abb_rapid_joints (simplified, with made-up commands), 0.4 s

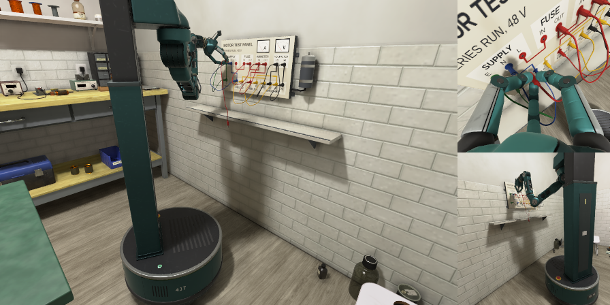R joints -70 51 124 -42 -90 151, 415 378 1128, 80 3 -59, -42 -68 -60, 8, tips 0 -11 151, 11 6 152, -12 7 152. Torso joints 518. Base. Camera -40 -1054 1133, 30 88 -37, 95 -32 1
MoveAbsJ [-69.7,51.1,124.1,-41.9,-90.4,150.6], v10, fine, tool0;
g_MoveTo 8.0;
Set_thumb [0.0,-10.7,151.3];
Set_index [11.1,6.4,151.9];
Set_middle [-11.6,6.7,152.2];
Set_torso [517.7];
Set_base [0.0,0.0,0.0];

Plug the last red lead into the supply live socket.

MoveAbsJ [-65.3,51.4,118.0,-40.4,-87.0,156.5], v100, fine, tool0;
g_MoveTo 0.0;
Set_thumb [0.0,-7.4,149.9];
Set_index [-0.8,3.5,146.8];
Set_middle [1.3,0.7,145.2];
